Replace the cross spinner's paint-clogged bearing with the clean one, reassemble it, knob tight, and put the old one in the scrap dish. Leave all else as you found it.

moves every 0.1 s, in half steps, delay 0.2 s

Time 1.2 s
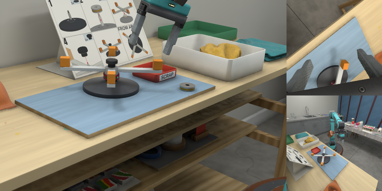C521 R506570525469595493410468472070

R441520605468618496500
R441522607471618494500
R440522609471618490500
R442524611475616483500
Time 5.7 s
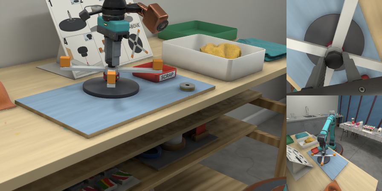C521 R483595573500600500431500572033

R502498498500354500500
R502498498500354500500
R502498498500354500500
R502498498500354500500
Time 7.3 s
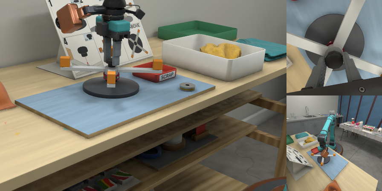C521 R483594572500600500576500436033

R504498501500352500500
R504498503500354500500
R504498503500354500500
R502498502500354500500
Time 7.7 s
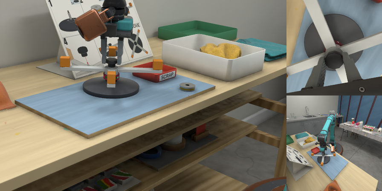C521 R483594572500600500599500512033

R502498502500368500500
R502498500500390500500
R502498500500426500500
R502498500500458500500
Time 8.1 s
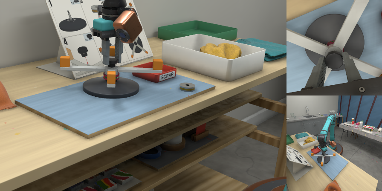C521 R483594572500600500563500578033

hold
hold
hold
hold
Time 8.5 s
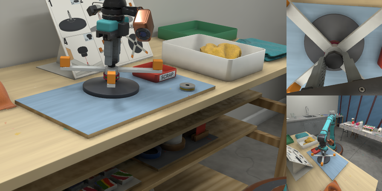C521 R483594572500600500542500591033

R502498500500500500511
hold
hold
R502498500
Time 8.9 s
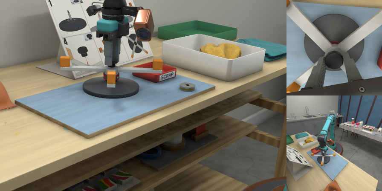C521 R483594572500600500541500591044

R502498500500502500500
R502498500500532500500
R500498500500570500500
R500498500500606500500
R502498500500628500500
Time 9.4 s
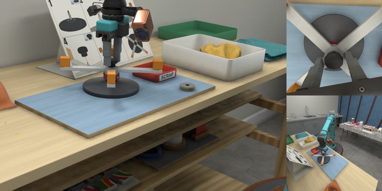C521 R483595572500600500554500584044

R502498498500638500500
R502496498500644500500
R502496498500646500500
R502496500502646502500
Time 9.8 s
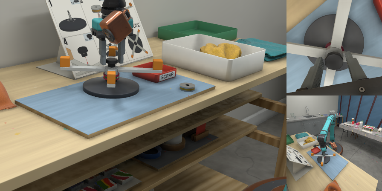C521 R483595572501600500596499527044

R502498500502646502500
R502498500502646502500
R502498500500646500500
R502498500500646500500
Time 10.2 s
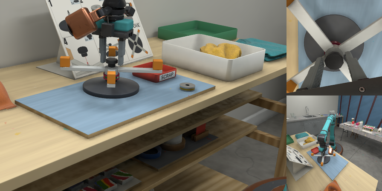C521 R483594572500600500586500449044

R502498500500646500500
R502498498502646500500
R502496498502646500500
R502496498502646500500
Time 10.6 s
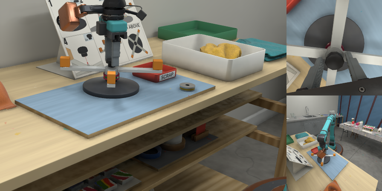C521 R483595573501600499522499402044

R502498500502646500500
R502498500502646500500
R500498500500646500500
R500498498500646500500
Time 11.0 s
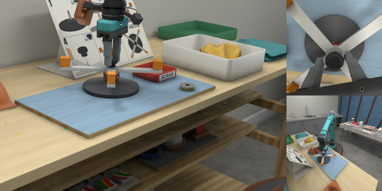C521 R483595572500600500444500417044

R502498500500646500500
R502498500500644498500
R502498500500628498500
R502498500500606498478
